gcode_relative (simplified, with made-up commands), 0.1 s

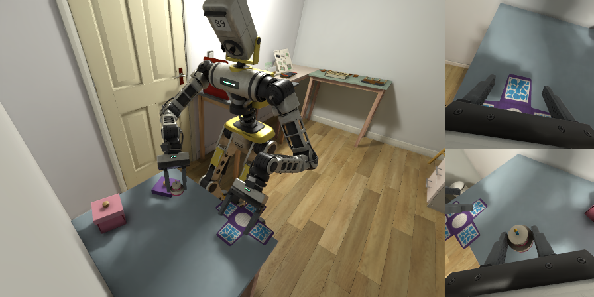R 514 156 78, 36 65 -67, 87 -49 0, 45. L 451 377 56, 71 6 -70, 8 -100 0, 91. Base. Camera 765 632 590, -59 -59 -55, -72 69 3

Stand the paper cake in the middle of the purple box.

T1 G91 G1 X0.0 Y0.0 Z0.0 A0.0 B0.0 C0.0 S43.2
M100 (base) 0.1 0.0 0.1
